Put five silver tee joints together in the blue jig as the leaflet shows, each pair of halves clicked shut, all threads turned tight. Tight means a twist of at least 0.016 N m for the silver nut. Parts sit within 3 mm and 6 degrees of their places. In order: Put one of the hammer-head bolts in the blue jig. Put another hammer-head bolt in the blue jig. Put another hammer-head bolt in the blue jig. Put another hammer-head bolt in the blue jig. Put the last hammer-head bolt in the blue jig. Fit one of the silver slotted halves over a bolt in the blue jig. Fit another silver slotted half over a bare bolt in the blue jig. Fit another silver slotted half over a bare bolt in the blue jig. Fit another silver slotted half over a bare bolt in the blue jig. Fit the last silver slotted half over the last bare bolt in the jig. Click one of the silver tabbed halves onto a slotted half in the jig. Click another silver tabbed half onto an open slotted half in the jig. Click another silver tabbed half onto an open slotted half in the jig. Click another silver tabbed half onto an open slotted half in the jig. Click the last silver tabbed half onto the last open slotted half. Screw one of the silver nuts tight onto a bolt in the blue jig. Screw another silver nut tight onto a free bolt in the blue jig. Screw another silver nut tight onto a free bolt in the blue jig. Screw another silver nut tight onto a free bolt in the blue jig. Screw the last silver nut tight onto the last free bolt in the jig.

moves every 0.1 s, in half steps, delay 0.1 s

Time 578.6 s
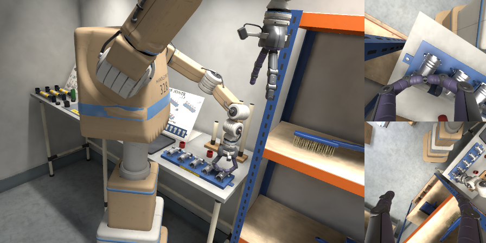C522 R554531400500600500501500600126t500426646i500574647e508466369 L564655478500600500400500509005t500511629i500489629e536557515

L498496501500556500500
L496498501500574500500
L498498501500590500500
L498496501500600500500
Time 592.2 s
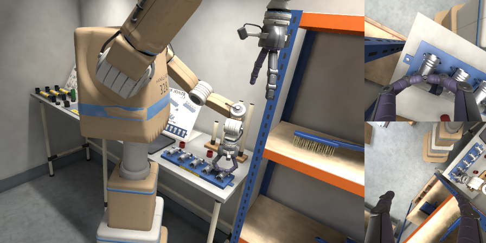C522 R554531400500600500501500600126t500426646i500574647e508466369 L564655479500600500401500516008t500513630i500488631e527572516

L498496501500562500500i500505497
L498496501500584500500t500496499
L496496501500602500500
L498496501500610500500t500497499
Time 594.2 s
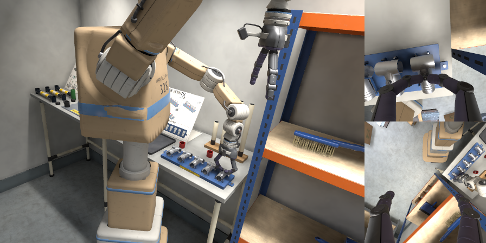C522 R554531400500600500501500600126t500426646i500574647e508466369 L564655479501600500559500419006t500511630i500489630e537553514

L498496501500612500500
L498496499500612500500
L498496501500610500500
L498496501499610502500
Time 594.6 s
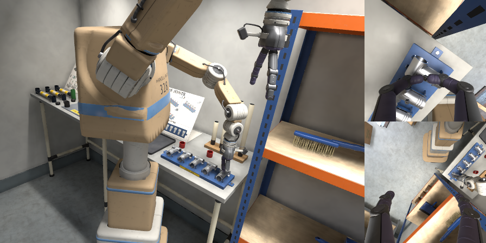C522 R554531400500600500501500600126t500426646i500574647e508466369 L564655479501600500480501402006t500511630i500489630e539548511

L498496501499604502500
L498496501500566500500
L498496501498524499500
L498496501
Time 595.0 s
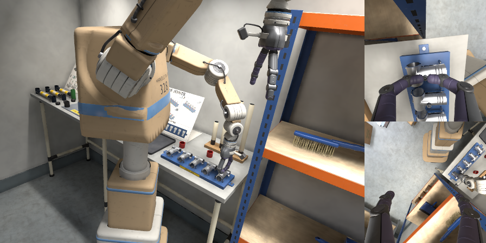C522 R554531400500600500501500600126t500426646i500574647e508466369 L564655479500600500435500424006t500511630i500489630e540545509

hold
L496498501500498500500t500498499i500504498
L498498501500494500500t500499500i500502500
L498496501500486500500t500501500i500499500
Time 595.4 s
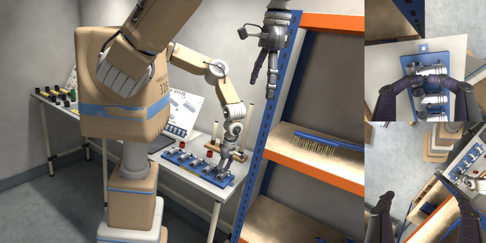C522 R554531400500600500501500600126t500426646i500574647e508466369 L564655479500600500436500423006t500512630i500489631e540545510

L498494501501462498500t500503500i500497500
L498494501501436498500t500505500i500495500
L496494501500412500500
L496496501500398500500t500502500i500497500
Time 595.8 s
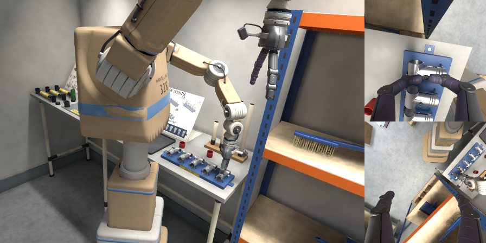C522 R554531400500600500501500600126t500426646i500574647e508466369 L564654479500600500476500403015t500516630i500485631e539547512

L498496501500390500500
L498496501500388500500
L496498501502388501500
L496498501502388501500
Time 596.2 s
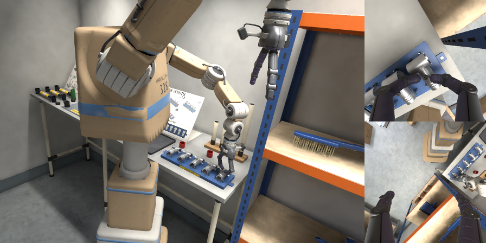C522 R554531400500600500501500600126t500426646i500574647e508466369 L564654479500600500556500417016t500517630i500484631e538552514

L498496501500390500500
L498496501501388498500
L496498501500390500500
L496498499500390500500
